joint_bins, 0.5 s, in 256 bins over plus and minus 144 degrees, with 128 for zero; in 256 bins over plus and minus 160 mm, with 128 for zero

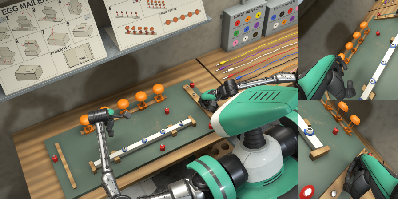R joints 112 58 -91 129 62 -70 61, 509 -105 30, 0 1 -100, 96 28 0, 2, tips 17 33 106, 18 58 107, 6 44 73, -10 40 66, -21 39 60. L joints 96 78 -47 99 97 -84 -7, 543 366 181, 0 1 -100, -88 48 1, 19, tips 17 -23 106, 17 -70 107, 6 -43 74, -10 -40 66, -22 -39 59. Torso joints 109. Base. Camera -400 635 1306, 63 -31 -71, -51 -86 -9

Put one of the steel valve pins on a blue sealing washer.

129 128 129 128 129 127 128 1 129 130 127 128 126 127 128 128 125 128 128 125 129 129 125 128 128 128 128 128 128 128 50 128 128 128 128 128 128 128 128 128 128 128 128 128 128 128 128 128 128 128
